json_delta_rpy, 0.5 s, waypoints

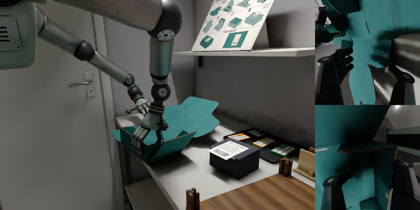R 430 0 810, -35 -1 -94, -94 -4 35, 51, tips 0 -32 143, 23 36 147, 0 36 147, -23 36 147. L 579 226 835, -1 -85 -52, 36 48 -80, 70, tips 0 44 145, 23 -43 147, 0 -43 146, -23 -43 146. Base. Camera 113 -671 1186, 47 84 -26, 86 -50 -6

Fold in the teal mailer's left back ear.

{"right": {"position": {"x": -3.4, "y": -0.9, "z": -8.1}, "rotation": {"roll": -0.3, "pitch": 1.2, "yaw": -0.2}, "grip": 0.45, "thumb": {"thumb_x": 0.0, "thumb_y": -8.2, "thumb_z": 2.3}, "index": {"index_x": 0.0, "index_y": -3.1, "index_z": -0.2}, "middle": {"middle_x": 0.0, "middle_y": -3.1, "middle_z": -0.2}, "ring": {"ring_x": 0.0, "ring_y": -4.2, "ring_z": -0.5}}, "left": {"position": {"x": -44.8, "y": -34.1, "z": 44.5}, "rotation": {"roll": 3.5, "pitch": 11.0, "yaw": 10.0}, "grip": 0.56, "thumb": {"thumb_x": 0.0, "thumb_y": 0.2, "thumb_z": 0.1}, "index": {"index_x": 0.0, "index_y": -0.5, "index_z": -0.2}, "middle": {"middle_x": 0.0, "middle_y": -0.5, "middle_z": 0.4}, "ring": {"ring_x": 0.0, "ring_y": -0.4, "ring_z": 0.0}}}
